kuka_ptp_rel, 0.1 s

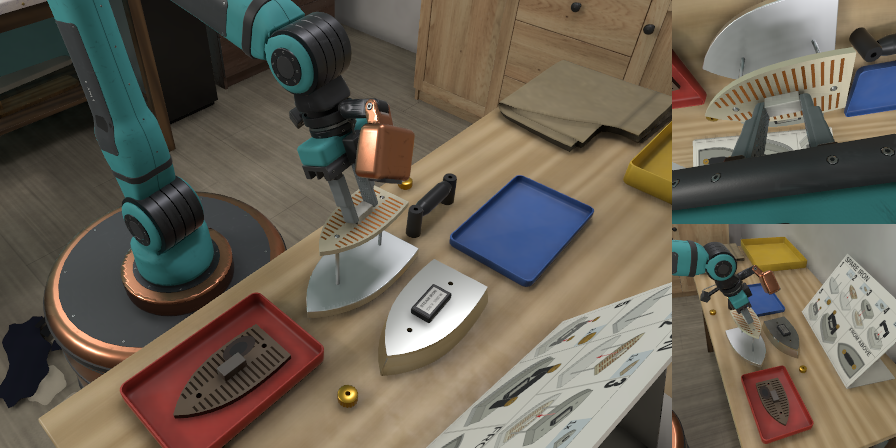R joints -7 -14 118 0 54 1, 583 68 133, 37 5 -93, -11 99 0, 35. Camera 1005 -390 668, -53 51 -68, 70 71 -1

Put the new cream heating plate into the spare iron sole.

PTP_REL {A1 0.00, A2 0.31, A3 1.29, A4 -0.01, A5 -1.61, A6 0.01}
GRIP(23.3)
